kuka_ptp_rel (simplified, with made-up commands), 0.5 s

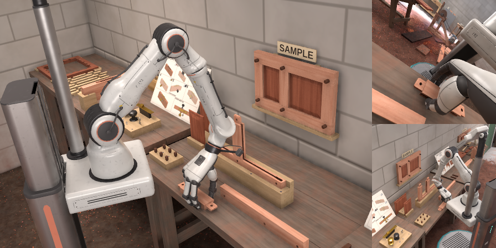R joints -10 43 119 -26 64 158, 374 5 23, 0 0 -100, -93 -37 0, 48, tips 21 31 177, 34 100 178, 9 100 178, -14 57 94, -31 56 84. Torso joints 561. Base. Camera 100 -1293 1044, 16 87 -46, 97 -23 -10

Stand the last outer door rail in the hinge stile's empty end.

GRIP(28.8)
SET_thumb({thumb_x 1.9, thumb_y 27.4, thumb_z -7.5})
SET_index({index_x -1.9, index_y -11.3, index_z -3.2})
SET_middle({middle_x -1.0, middle_y -10.9, middle_z -4.8})
SET_ring({ring_x 0.0, ring_y 0.4, ring_z -3.4})
SET_little({little_x 0.8, little_y 1.0, little_z -3.5})
